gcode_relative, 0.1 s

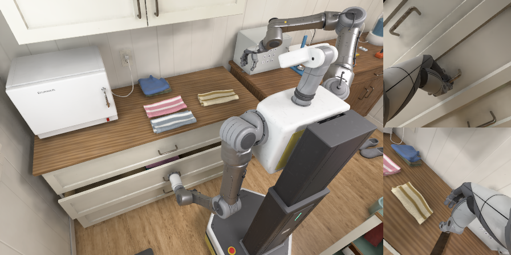R 583 -180 698, 0 0 -100, 98 21 0, 49, tips 13 18 134, 25 83 135, 7 83 135, -11 84 131. L 416 370 81, 58 0 -81, -81 -1 -58, 0, tips 18 -47 133, 25 -56 136, 7 -51 133, -12 -53 131. Base. Camera -358 633 1375, 63 -31 -71, -42 -91 3

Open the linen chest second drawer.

T1 G91 G1 X0.0 Y0.0 Z0.0 A0.0 B0.0 C0.0 S48.4
T2 M100 (thumb) 0.0 1.0 -0.8
